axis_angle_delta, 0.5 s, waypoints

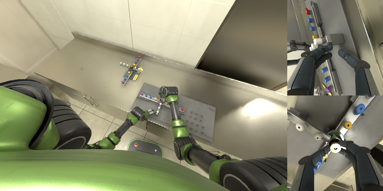R 540 -42 104, -4 -2 -100, -85 -52 4, 18, tips 0 -19 145, 12 17 147, -12 15 147. L 404 17 65, 56 -55 -62, -44 43 -79, 13, tips 0 16 145, 12 -14 146, -12 -14 146. Base. Camera 94 17 941, 46 12 -88, 24 -97 0

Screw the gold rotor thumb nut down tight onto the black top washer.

right position: -0.2 0.0 0.1; rotation: -0.01 0.01 1.00 33.9; gripper: 2.7; thumb: 0.0 -0.4 0.0; index: 0.0 0.5 -0.1; middle: 0.0 0.4 -0.1
left position: 0.0 0.0 0.0; gripper: 1.3; thumb: 0.0 0.0 0.0; index: 0.0 0.0 0.0; middle: 0.0 0.0 0.0
base: 0.0 0.0 0.0
